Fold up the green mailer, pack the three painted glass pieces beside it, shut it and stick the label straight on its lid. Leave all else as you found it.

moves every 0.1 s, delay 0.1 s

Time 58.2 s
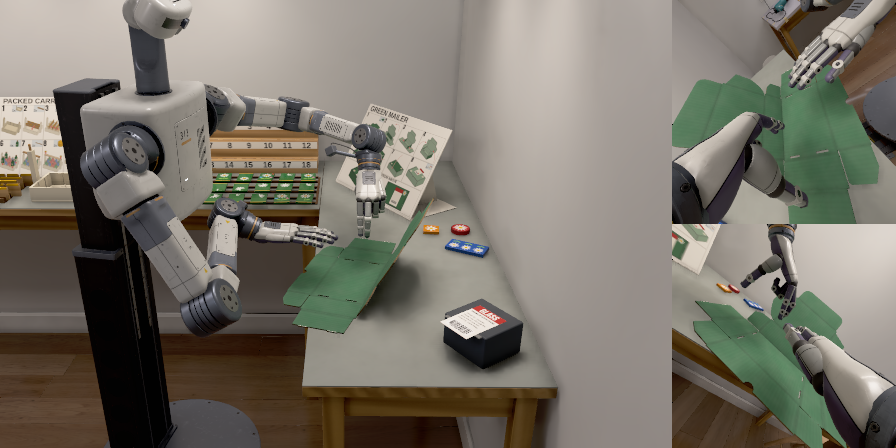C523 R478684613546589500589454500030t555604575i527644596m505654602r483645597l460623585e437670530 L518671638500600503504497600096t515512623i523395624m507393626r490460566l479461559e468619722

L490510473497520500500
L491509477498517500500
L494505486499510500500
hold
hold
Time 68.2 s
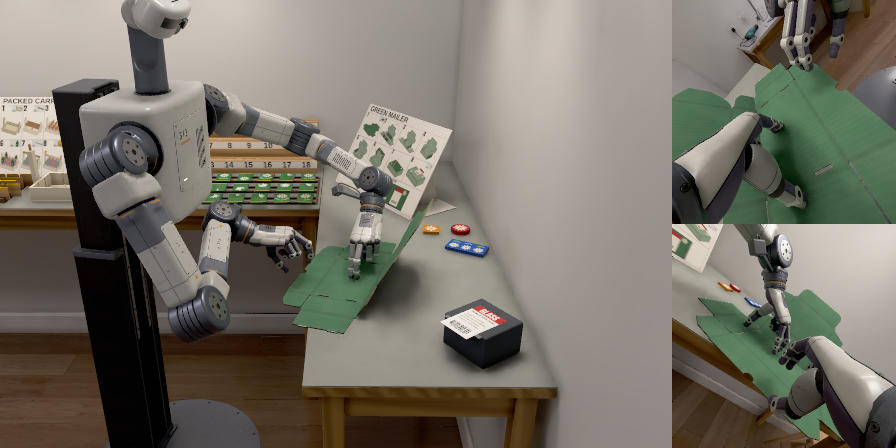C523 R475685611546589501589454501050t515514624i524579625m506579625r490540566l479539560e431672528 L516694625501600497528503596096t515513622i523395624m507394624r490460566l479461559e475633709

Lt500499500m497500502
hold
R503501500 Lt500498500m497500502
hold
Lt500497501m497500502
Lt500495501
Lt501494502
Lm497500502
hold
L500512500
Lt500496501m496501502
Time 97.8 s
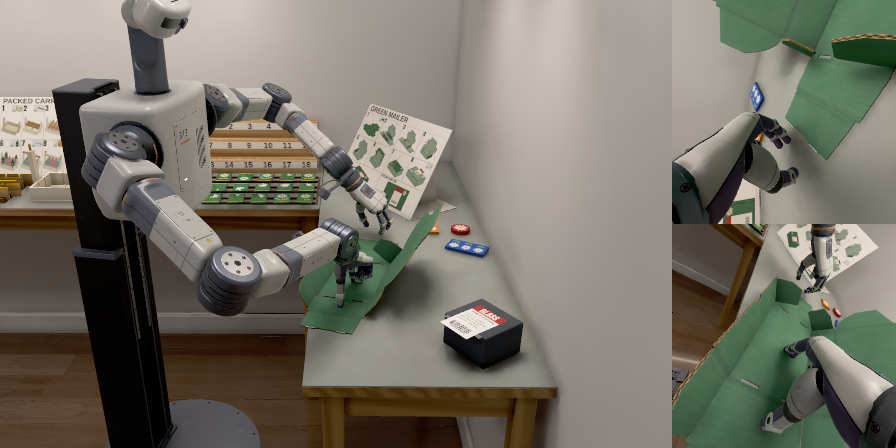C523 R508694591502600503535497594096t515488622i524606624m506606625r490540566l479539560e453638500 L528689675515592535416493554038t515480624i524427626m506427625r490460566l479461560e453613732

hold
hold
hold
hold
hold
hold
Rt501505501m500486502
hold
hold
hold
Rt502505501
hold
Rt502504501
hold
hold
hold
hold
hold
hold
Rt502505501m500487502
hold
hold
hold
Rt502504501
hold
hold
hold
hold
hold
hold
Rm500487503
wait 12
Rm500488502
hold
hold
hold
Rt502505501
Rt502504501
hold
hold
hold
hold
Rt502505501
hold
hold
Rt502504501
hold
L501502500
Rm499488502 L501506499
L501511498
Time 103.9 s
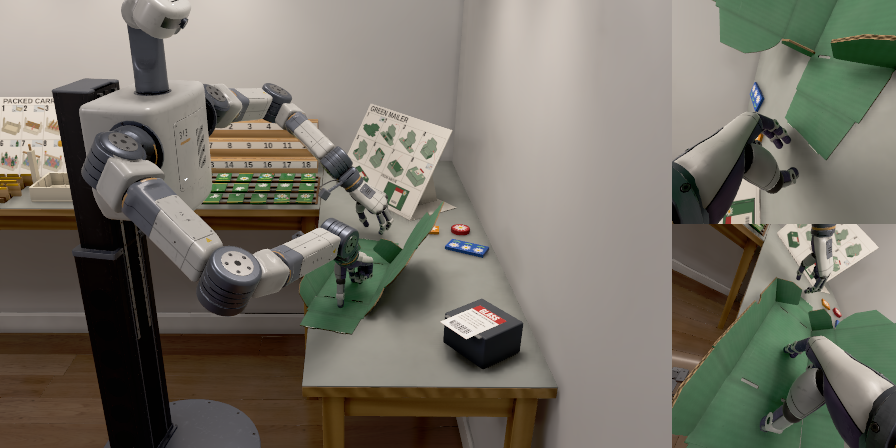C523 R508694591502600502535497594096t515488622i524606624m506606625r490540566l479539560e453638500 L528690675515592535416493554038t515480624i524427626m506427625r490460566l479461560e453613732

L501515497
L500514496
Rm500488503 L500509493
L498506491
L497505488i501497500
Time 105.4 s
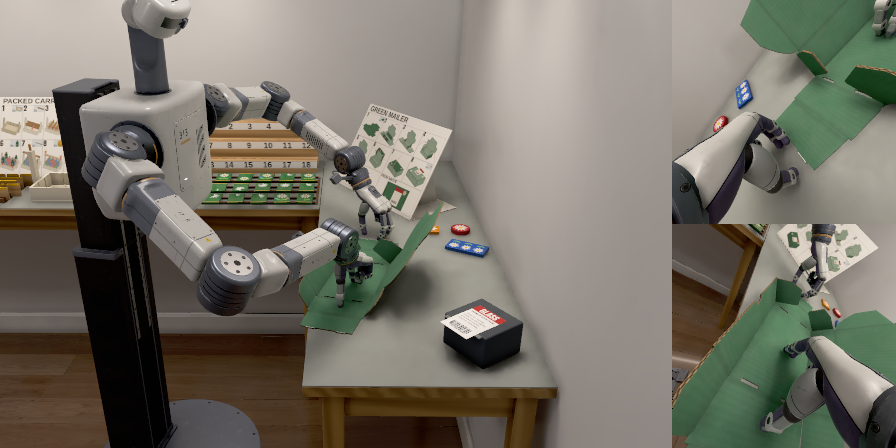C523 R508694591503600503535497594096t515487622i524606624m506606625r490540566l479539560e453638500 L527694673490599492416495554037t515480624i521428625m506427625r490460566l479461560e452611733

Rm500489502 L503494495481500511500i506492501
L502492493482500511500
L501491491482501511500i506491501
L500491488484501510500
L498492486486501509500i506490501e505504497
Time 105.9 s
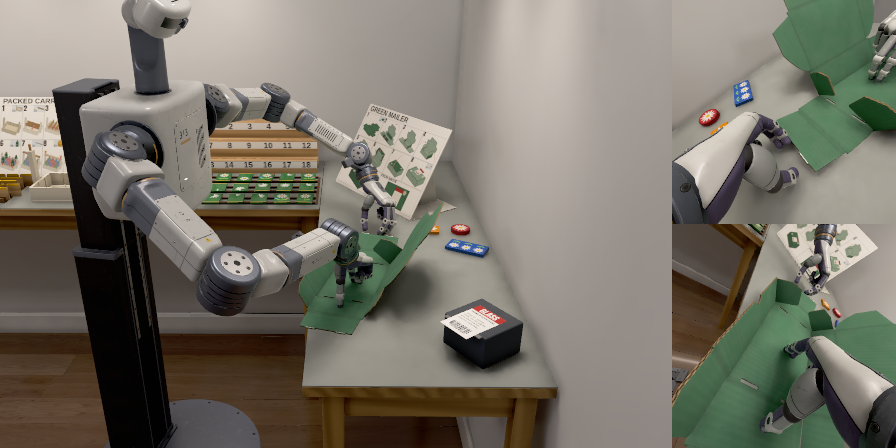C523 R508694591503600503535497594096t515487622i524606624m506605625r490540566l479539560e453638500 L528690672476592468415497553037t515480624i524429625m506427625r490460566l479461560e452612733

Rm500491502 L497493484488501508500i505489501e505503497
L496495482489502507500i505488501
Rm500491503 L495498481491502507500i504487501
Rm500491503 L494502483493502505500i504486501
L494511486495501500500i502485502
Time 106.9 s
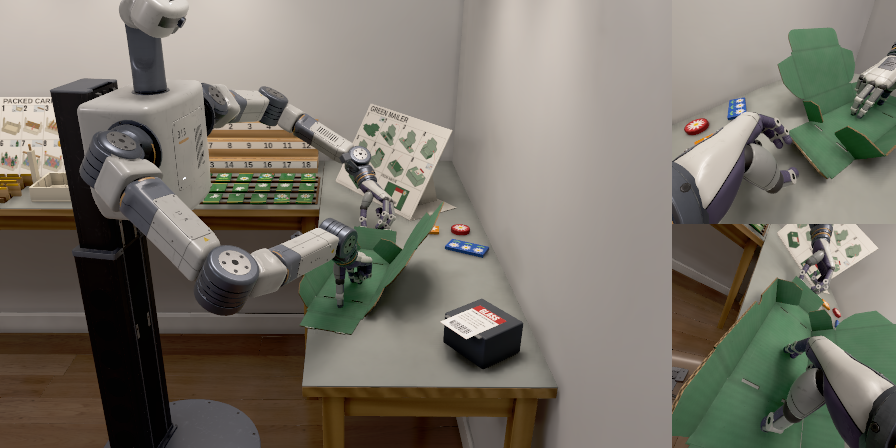C523 R507694591503600502535497594096t514488622i524606624m505606625r490540566l479539560e453638500 L527685666481580444416516551035t515480624i526432622m506427625r490460566l479461560e451616733

L487525476501506494500i498479505
Rm502492502 L486520475502508492500
R504503498500500501500 L506505501501499503500
Rt505504501 Li498483503
Li499497500
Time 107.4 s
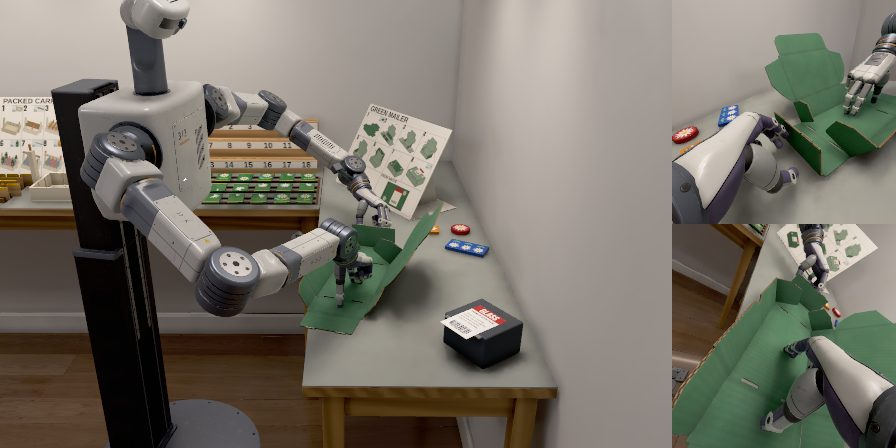C523 R508694590503600503535496594096t517489622i524606624m507605626r490540566l479539560e453638500 L527687663484580442417521551045t515480624i523414627m506427625r490460566l479461560e449619733

Li500502500
R499504499t499503501m499496501 Li500506500
Rm499497501 Li500508500
Rt499502500m499499500 Li500509499
Rt498502500m499500500 Li501508499
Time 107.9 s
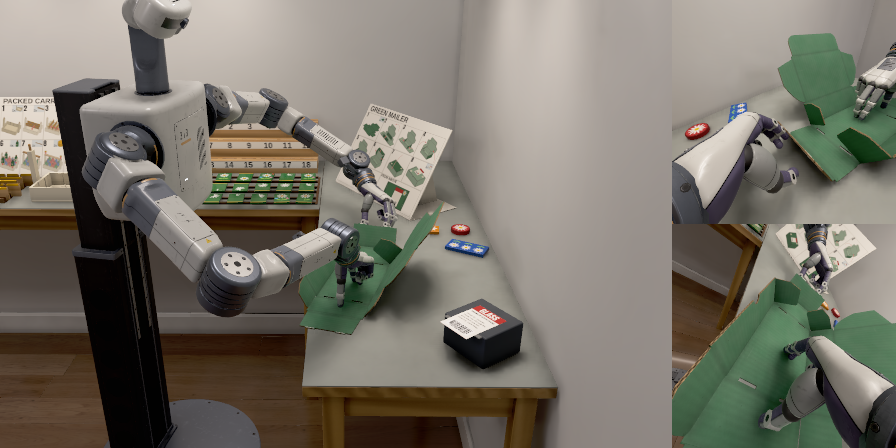C523 R508694590503600503535496594096t518490623i524606624m507602627r490540566l479539560e453638500 L528686664483580442416519551041t515480624i522420627m506427625r490460566l479461560e450617733

Rt498503501m499501500 Li501507499
Rt497503501m499502500 Li501505499
hold
Rm499503499 Li501502499
Rt497502500m499504499
Rt496502500m499504499 Li501500500
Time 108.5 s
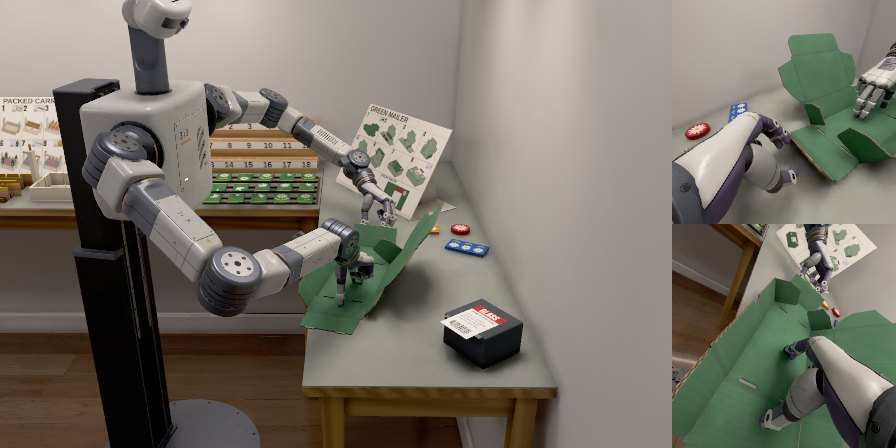C523 R508694590502600503535497593096t517490623i524606624m506604626r490540566l479539560e453638500 L528686664484580442416519551037t515480624i524429625m506427625r490460566l479461560e450617733

Rm499503500
hold
Rt495503500m500502500 Li500499500
hold
Rt495502500 Li500498500
Li500498501
hold
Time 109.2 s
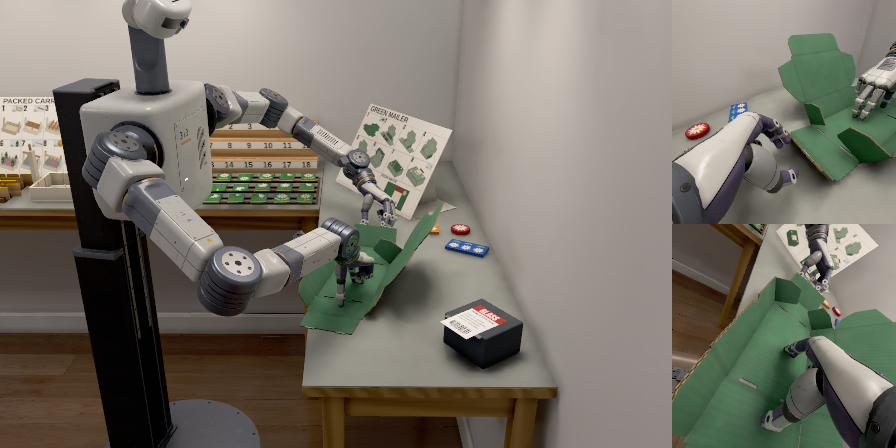C523 R508694590502600502536497593096t515490622i524606624m506607625r490540566l479539560e453638500 L528686664483580442416519551038t515480624i524426626m506427625r490460566l479461560e450617733

Li500498501
Rm500500499
hold
Rm501499500 L501500499i499499500
hold
Li500500499
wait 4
Rm500499500
Rm500499501
Li500500501
Rm500498501
hold
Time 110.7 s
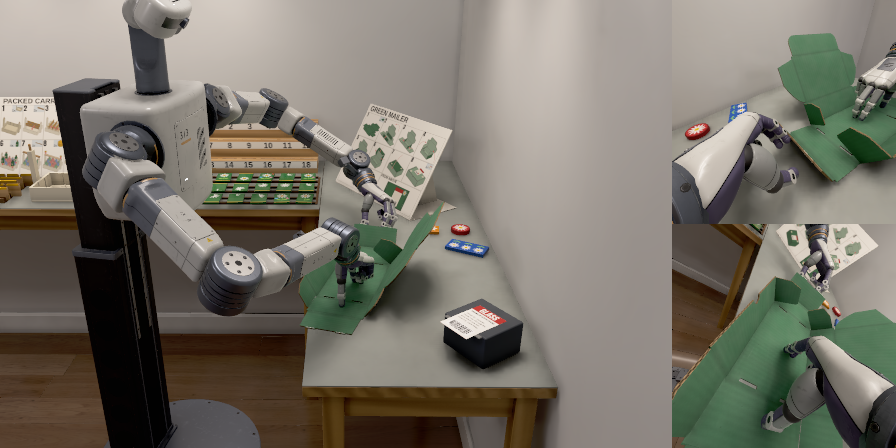C523 R508694590502600502536497593096t515490622i524606624m506607626r490540566l479539560e453638500 L528686664484580442416519551038t515480624i523426626m506427625r490460566l479461560e450617733

Rt498502500 Li501500500
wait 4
Rt498502501
hold
Rt499502501
Li500501499
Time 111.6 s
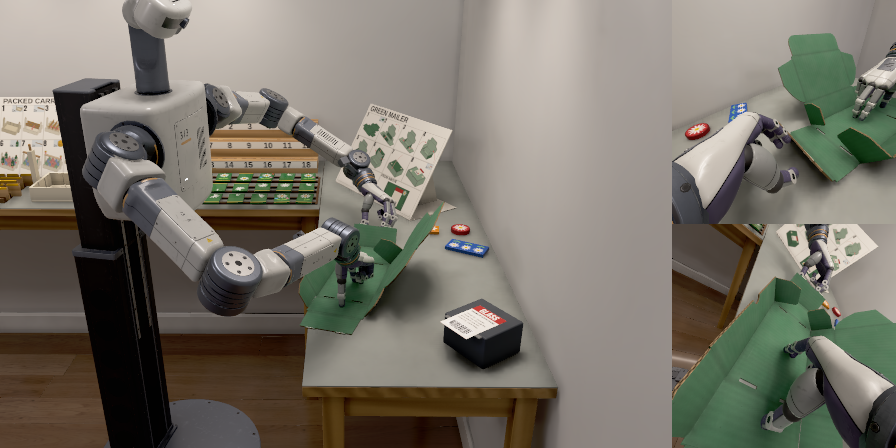C523 R508694590502600502535497593096t515490623i524606624m506606626r490540566l479539560e453638500 L528686664483580442416519551038t515480624i524426626m506427625r490460566l479461560e450617733

Rt499503500
Rt499502500m499499500
Li499500500
hold
Li499499500
hold
Rt500502501m500499500 Li501499501
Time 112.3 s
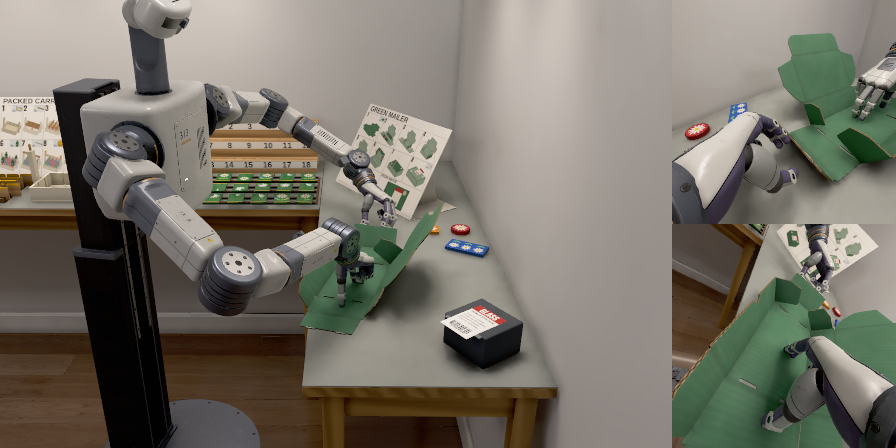C523 R508694590502600502535497594096t515490622i524606624m506606625r490540566l479539560e453638500 L528686664483580442416519551038t515480624i523428625m506427625r490460566l479461560e450617733

Li501499501
hold
hold
Rm500499500
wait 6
Rt500502500
hold
hold
hold
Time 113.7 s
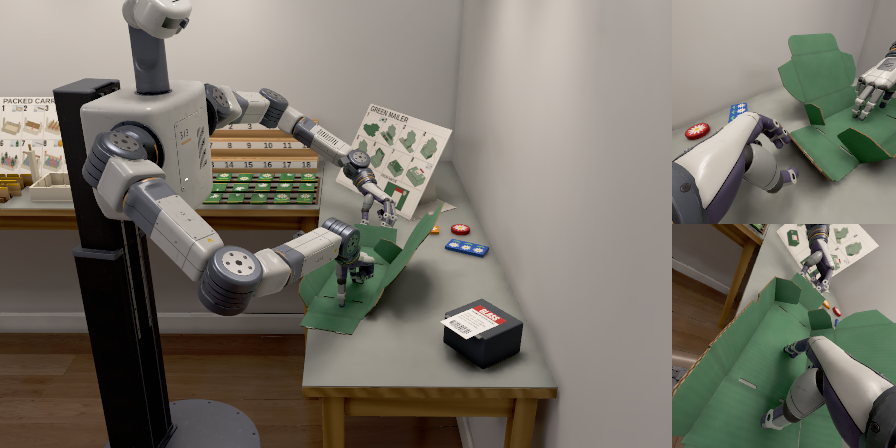C523 R508694590502600502535498594096t515491623i524606624m506606625r490540566l479539560e453638500 L528686664483580442416519551038t515480624i524427626m506427625r490460566l479461560e450617733

Rm501500500 Li501499499
Rm501500501
hold
hold
hold
Li500499501
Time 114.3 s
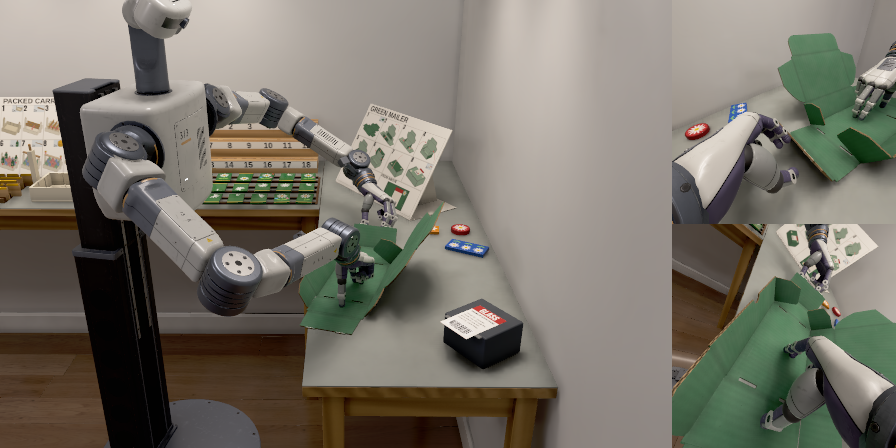C523 R508694590502600502535497593096t516490623i524606624m507606626r490540566l479539560e453638500 L528686664483580442416519551038t515480624i524426625m506427625r490460566l479461560e450617733

hold
Rm500501500
Li499500500
Rm499501500
Rt500503501
Rm499501499
hold
Rt500502500
hold
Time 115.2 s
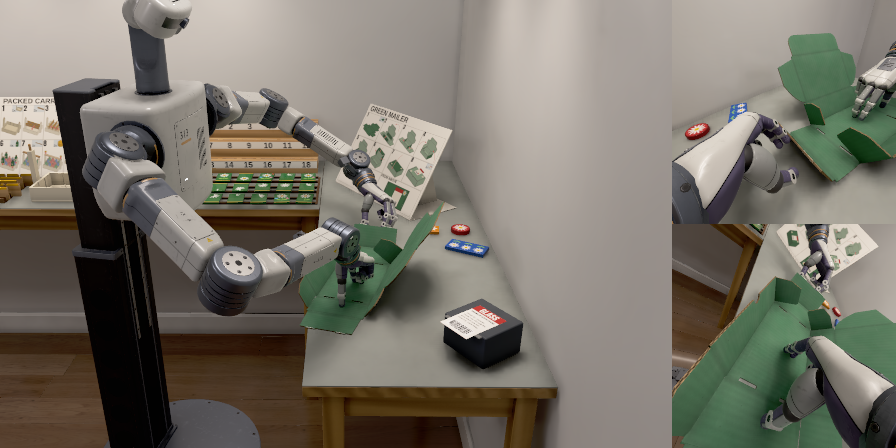C523 R508694590502600502535497594096t515490623i524606624m506607625r490540566l479539560e453638500 L528686664483580442416519551038t515480624i523426625m506427625r490460566l479461560e450617733

Rm501500500 Li501500500
Rm501499501
hold
hold
hold
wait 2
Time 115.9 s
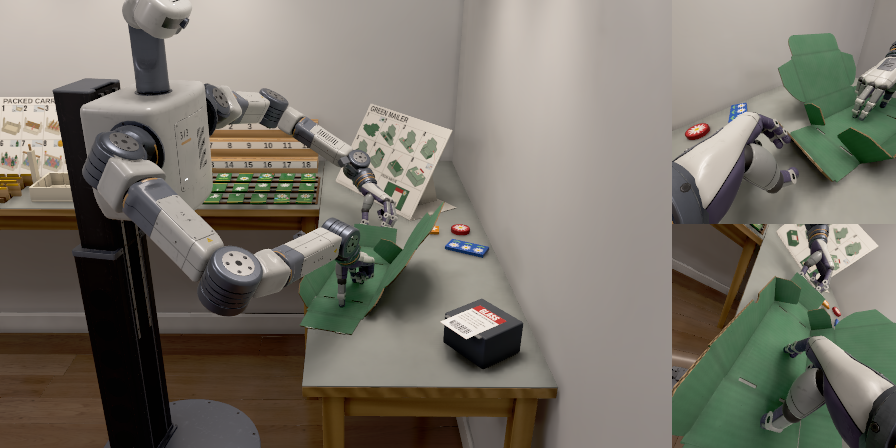C523 R508694590502600502535497594096t515490623i524606624m506606625r490540566l479539560e453638500 L528686664483580442416519551038t515480624i524427625m506427625r490460566l479461560e450617733

Rm500499500
hold
Rt499502501
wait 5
R499506499 Lt500503500i499498500m500497500
R499509499 Lt500515500i499484500m500485500
R499512498 Lt500515500i499480500m500485500
R499514498 Li500480499
Li500488499
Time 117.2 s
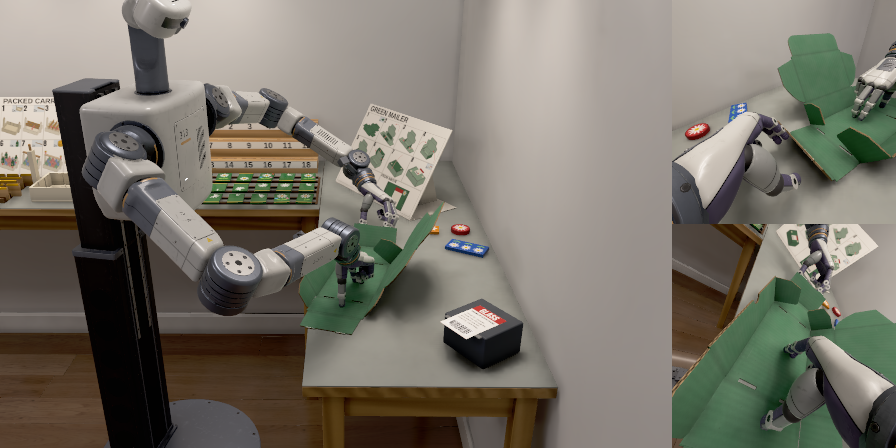C523 R509694591503600502536497593096t515489623i524606624m506606625r490540566l479539560e453638501 L528686664484580442416519551066t515493624i523411626m506413625r490460566l479461560e450617733

Rm500500501 Li501494499
R499514497 Li501498499
Li501501499
Rm500501501 Li501502500
Li501503500
Li501504501
Li501504501
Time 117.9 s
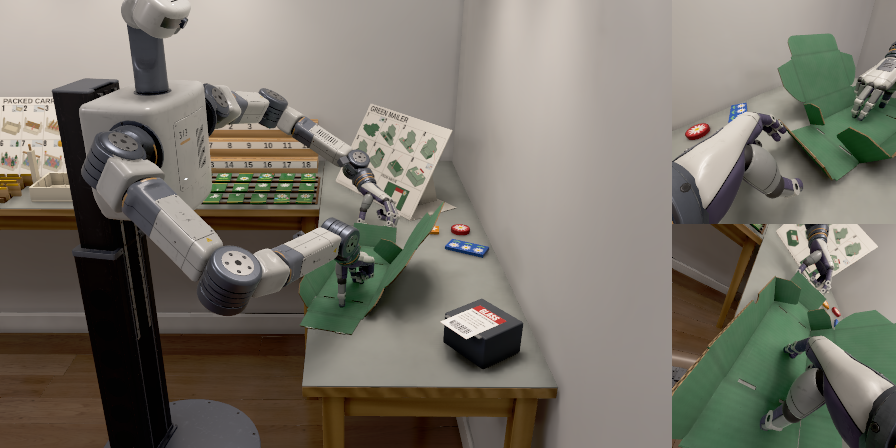C523 R509694591503600502536497593096t515489623i524606624m507605625r490540566l479539560e453638501 L528686664484580442416519550072t515495624i523405624m506411625r490460566l479461560e450617733

Rm500502500 L501500500i501504501
hold
Li500503500
Rm500502501
hold
hold
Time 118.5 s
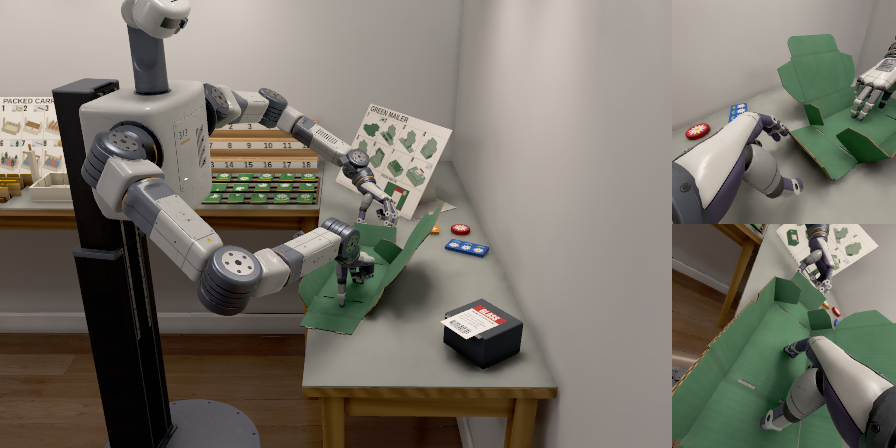C523 R509694591503600502536497593096t516489623i524606624m507606625r490540566l479539560e453638501 L527685664484580442416519551069t515495624i524412625m506411625r490460566l479461560e450617733

hold
Rm499503500
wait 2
Li500499500
L502502499i500499501
L501504499502500501500
Rm499504500 L500506498503500502500
L499507498504500503500
L498507498503500503500
Rt499503500 L498507498503500503500i501500499
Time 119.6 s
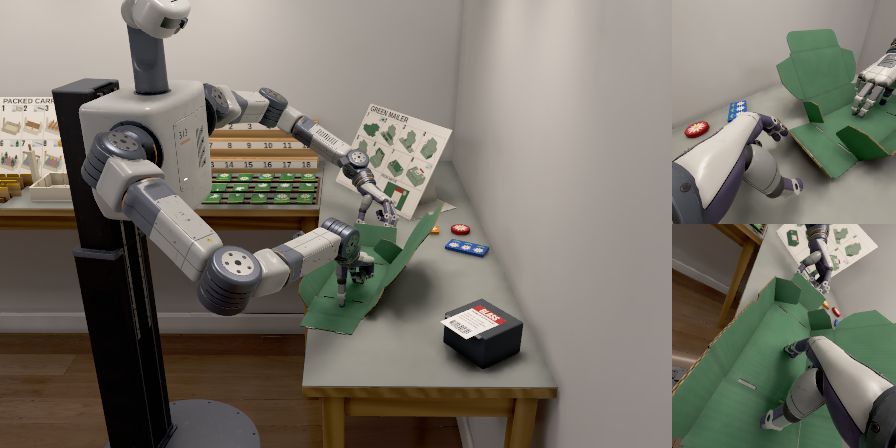C523 R509694591503600502535497593096t515490623i524606624m506606625r490540566l479539560e453638501 L527687664482582445415515551069t515495624i523411626m506411625r490460566l479461560e450616733

L498506498503500502500
L498506498503500502500
Rt499503501 L499506497503500502500
Rt499504501 L499507497503500502500
L499507496503500502500
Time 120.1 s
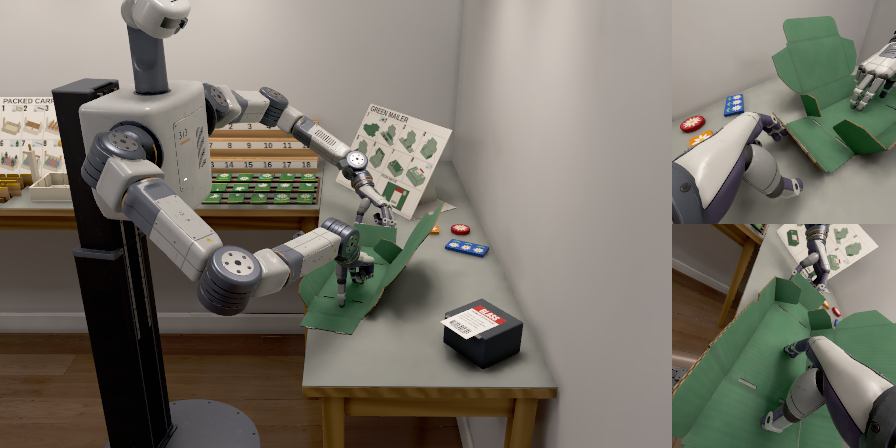C523 R508694590503600502535497593096t515489622i524606624m506606625r490540566l479539560e453638501 L525689664480583448415511551069t515495624i524411625m506411625r490460566l479461560e450616733

Rt499504501 L498506495503500502500
L498504494504500502500
Rm500504500 L498503493
L499502494503500500500
Rt499503501 L499500494502501499500i500499500
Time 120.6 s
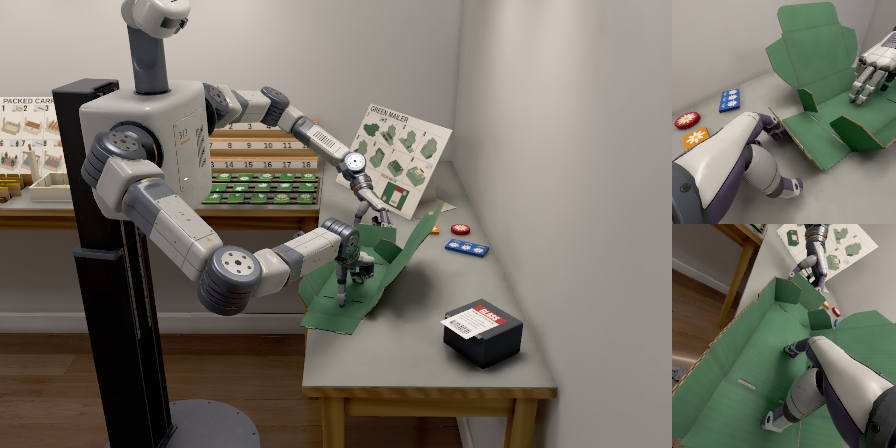C523 R509694591503600502535497593096t515489622i524606624m506607625r490540566l479539560e453638501 L523691662478585453414506551069t515495624i524411625m506411625r490460566l479461560e451616733

L500498495502502497500
L500496495501503496500
Rm500503500 L500495495500503495500
L500495495500502496500
L500496495500502496500i502498500
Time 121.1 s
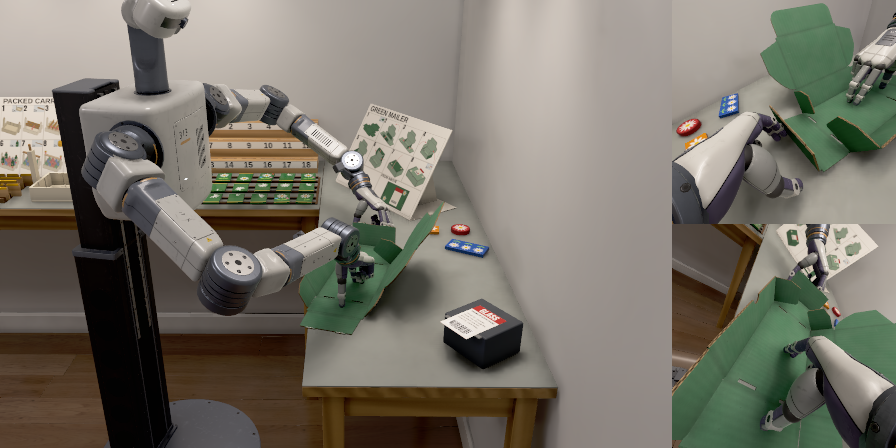C523 R509694591503600502536497593096t515489623i524606624m506607625r490540566l479539560e453638501 L523690660481587455416509553069t515495624i522411625m506411625r490460566l479461560e451614733

Rm500502500 Li503498500
Rm500502501
Rm500501501
hold
hold
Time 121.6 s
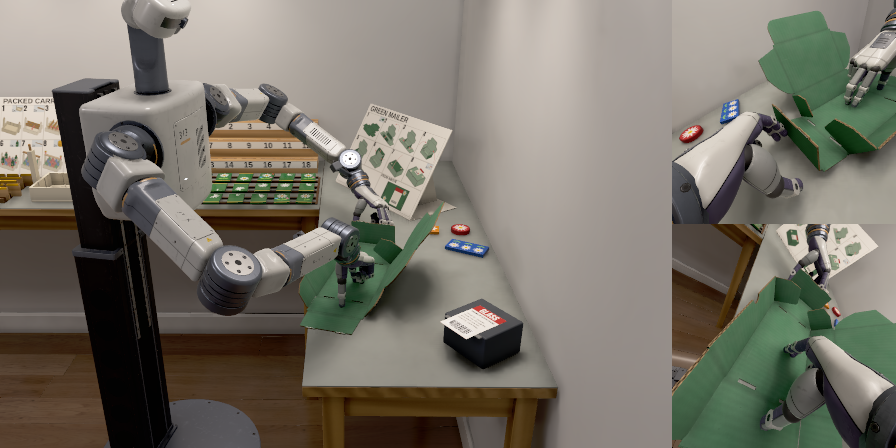C523 R509694591503600502536497593096t515489623i524606624m506607625r490540566l479539560e453638501 L523688660484588455417513554069t515495624i523411625m506411625r490460566l479461560e450614734

hold
hold
Rm500500501 Li503498501
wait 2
Rm500499500 Li502497500
hold
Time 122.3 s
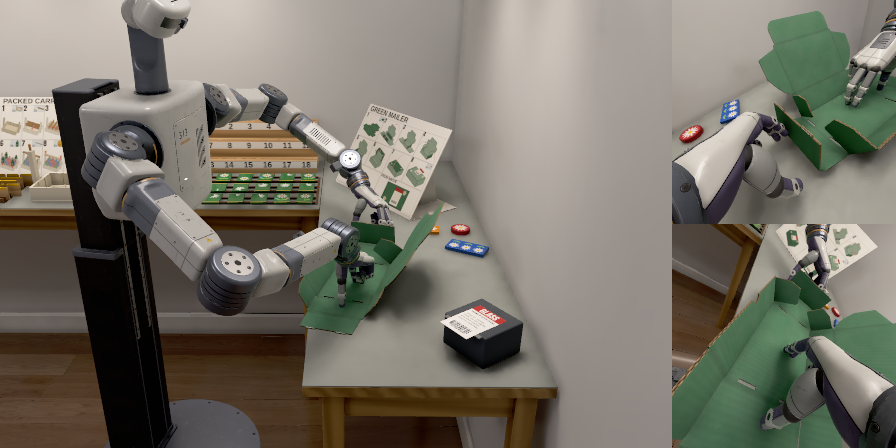C523 R509694591503600502536497593096t515489623i524606624m506607626r490540566l479539560e453638501 L523688660484588455417513554069t515495624i524411626m506411625r490460566l479461560e450614734

Li502497499
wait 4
Rm500498501
Li501497500
hold
hold
hold
Rt498503500m500497501
hold
hold
R499514497
